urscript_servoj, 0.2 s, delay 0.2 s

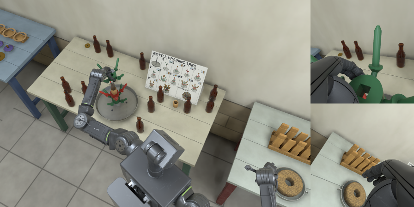R joints 138 86 -124 129 76 -72 45, 439 -329 436, 0 0 -100, 100 0 0, 81, tips 13 -10 103, 18 89 104, 3 90 105, -11 90 102, -24 88 86. L joints -38 64 57 82 63 -59 44, 369 714 336, 38 -19 -90, -43 -90 1, 52, tips 13 -7 105, 20 -71 105, 5 -72 105, -8 -35 47, -18 -35 43. Torso joints 796. Base. Camera -216 -280 1727, 38 39 -84, 70 -71 -1
servoj([2.4064, 1.5061, -2.1567, 2.2472, 1.3256, -1.2575, 0.7773]) # right
rq_move(0) # right
set_thumb([0.013, -0.010, 0.103]) # right
set_index([0.018, 0.089, 0.104]) # right
set_middle([0.003, 0.090, 0.105]) # right
set_ring([-0.011, 0.090, 0.102]) # right
set_little([-0.024, 0.088, 0.086]) # right
servoj([-0.6569, 1.1187, 0.9969, 1.4311, 1.1043, -1.0324, 0.7648]) # left
rq_move(92) # left
set_thumb([0.013, -0.007, 0.105]) # left
set_index([0.020, -0.071, 0.105]) # left
set_middle([0.005, -0.072, 0.105]) # left
set_ring([-0.008, -0.035, 0.047]) # left
set_little([-0.018, -0.035, 0.043]) # left
set_torso([0.796])
set_base([0.000, 0.000, 0.0000])

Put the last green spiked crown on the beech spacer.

servoj([-0.6370, 1.1137, 0.9542, 1.3700, 1.1191, -0.9804, 0.7138]) # left
rq_move(138) # left
set_thumb([0.016, -0.043, 0.096]) # left
set_index([0.019, -0.051, 0.102]) # left
set_middle([0.004, -0.052, 0.100]) # left
set_ring([-0.009, -0.035, 0.048]) # left
